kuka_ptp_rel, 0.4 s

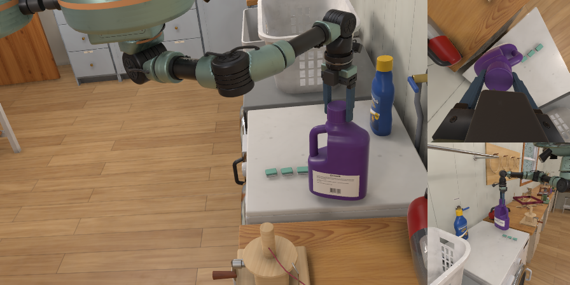R joints 44 96 -87 85 -85 94 -4, 543 -15 1131, 0 0 -100, -70 71 0, 57. Torso joints 703. Camera 381 -1085 1777, -14 83 -55, 99 7 -14

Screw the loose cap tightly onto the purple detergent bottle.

PTP_REL {A1 13.58, A2 -0.59, A3 1.48, A4 7.67, A5 -0.05, A6 0.56, A7 -17.05}
GRIP(47.3)
SET_torso({t1 -1.8})
